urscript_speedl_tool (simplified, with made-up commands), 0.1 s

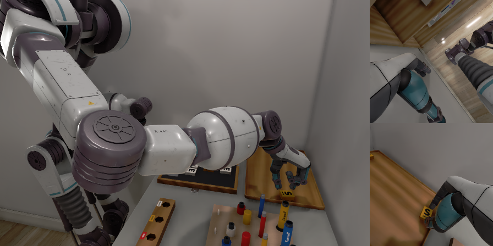R 333 495 729, 0 99 11, 100 0 -3, 12, tips 21 35 153, 23 81 155, 9 55 93. L -290 606 1173, -73 63 27, -62 -78 12, 119, tips 21 14 152, 30 -130 154, 6 -130 154. Base. Camera 1374, 0 36 93, 100 -1 0

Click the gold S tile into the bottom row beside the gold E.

right: speedl(in_tool([0.001, 0.005, 0.009, -0.05, -0.01, 0.08]), a=5)
right: rq_move(228)
right: set_thumb([0.000, 0.000, 0.000])
right: set_index([0.000, 0.000, 0.000])
right: set_middle([0.000, 0.000, 0.000])
left: speedl(in_tool([0.000, 0.000, 0.000, 0.00, 0.00, 0.00]), a=5)
left: rq_move(0)
left: set_thumb([0.000, 0.000, 0.000])
left: set_index([0.000, 0.000, 0.000])
left: set_middle([0.000, 0.000, 0.000])
set_base([0.000, 0.000, 0.00])
